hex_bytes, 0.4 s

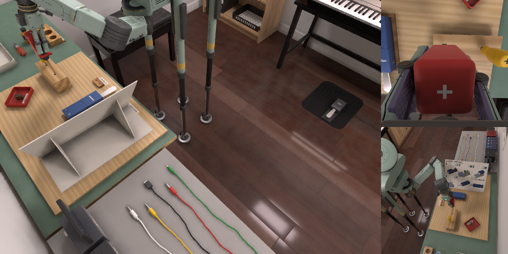R -621 688 888, -15 98 -15, -71 1 71, 42. Base. Camera 941, 0 82 57, 100 1 0

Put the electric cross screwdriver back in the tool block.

7E78D382A7E27F981FBAD800800800
